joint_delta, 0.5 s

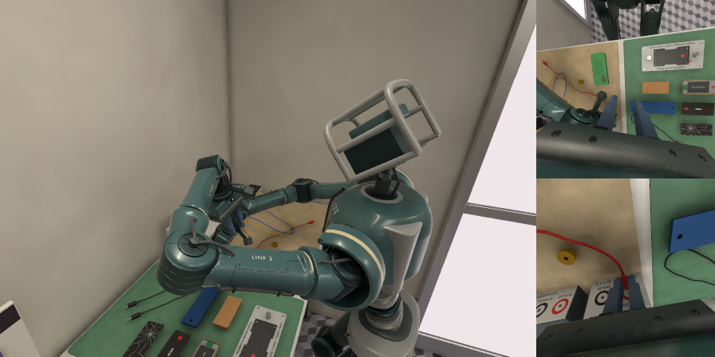R joints 72 4 -82 76 54 -80 58, 532 67 57, 33 10 -94, -25 97 1, 11. L joints 119 50 -99 109 -52 89 -123, 373 159 287, -18 -25 -95, 2 97 -26, 28. Torso joints 423. Base. Camera -66 693 775, 48 -76 -43, -84 -54 3

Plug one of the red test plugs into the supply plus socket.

R504475503439494523470489 L498500499497500500497500 B500500500
